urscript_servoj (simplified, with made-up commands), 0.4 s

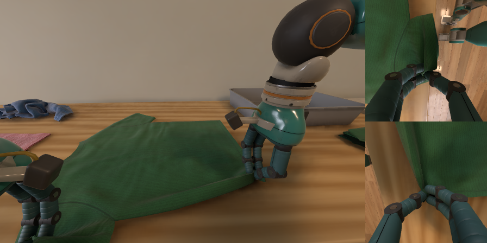R joints 80 62 -79 121 77 -77 77, 382 -171 37, 1 0 -100, 100 1 1, 0, tips 0 -6 146, 12 6 146, -12 7 146. L joints 75 68 -81 139 -109 78 -90, 287 185 37, -1 0 -100, -100 1 1, 0, tips 0 4 146, 12 -7 147, -12 -8 147. Torso joints 467. Base. Head -3 27. Camera 199 -5 246, 89 -5 -45, -6 -100 0
right: servoj([1.3896, 1.0792, -1.3831, 2.1034, 1.3476, -1.3441, 1.3442])
right: rq_move(255)
right: set_thumb([0.000, -0.006, 0.146])
right: set_index([0.012, 0.006, 0.146])
right: set_middle([-0.012, 0.007, 0.146])
left: servoj([1.3139, 1.1852, -1.4127, 2.4317, -1.9073, 1.3595, -1.5770])
left: rq_move(255)
left: set_thumb([0.000, 0.004, 0.146])
left: set_index([0.012, -0.007, 0.147])
left: set_middle([-0.012, -0.008, 0.147])
set_torso([0.467])
set_base([0.000, 0.000, 0.0000])
set_head([-0.0601, 0.4641])

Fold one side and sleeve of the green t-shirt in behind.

right: servoj([1.3967, 1.0786, -1.3759, 2.0898, 1.3788, -1.3526, 1.3261])
right: set_thumb([0.000, 0.022, 0.128])
right: set_index([0.012, -0.014, 0.136])
right: set_middle([-0.012, -0.015, 0.135])
left: servoj([1.3532, 1.2014, -1.3806, 2.4269, -1.8233, 1.3755, -1.6020])
left: set_thumb([0.000, -0.025, 0.127])
left: set_index([0.012, 0.016, 0.135])
left: set_middle([-0.012, 0.016, 0.135])
